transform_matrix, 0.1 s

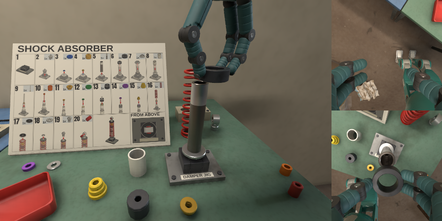R 330 -268 237, 1 -1 -100, -11 -99 1, 40, tips 0 -29 145, 12 29 147, -12 29 146. L 318 301 311, 0 0 -100, 0 -100 0, 60, tips 0 39 145, 12 -38 146, -12 -38 146. Base. Head -38 25. Camera 180 -57 273, 72 -56 -42, -61 -79 0
right matrix: 0.994 -0.105 0.007 0.330 -0.105 -0.994 -0.011 -0.268 0.008 0.010 -1.000 0.237; gripper: 0.040; thumb: 0.000 -0.029 0.145; index: 0.012 0.029 0.147; middle: -0.012 0.029 0.146
left matrix: 1.000 -0.001 0.000 0.318 -0.001 -1.000 0.001 0.301 0.000 -0.001 -1.000 0.311; gripper: 0.060; thumb: 0.000 0.039 0.145; index: 0.012 -0.038 0.146; middle: -0.012 -0.038 0.146
base: 0.000 0.000 0.000
head: -0.658 0.431

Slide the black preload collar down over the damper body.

right matrix: 0.995 -0.102 0.013 0.349 -0.101 -0.995 -0.016 -0.270 0.015 0.014 -1.000 0.233; gripper: 0.026; thumb: 0.000 -0.016 0.142; index: 0.012 0.018 0.145; middle: -0.012 0.020 0.145
left matrix: 1.000 -0.001 0.000 0.319 -0.001 -1.000 0.001 0.301 0.000 -0.001 -1.000 0.311
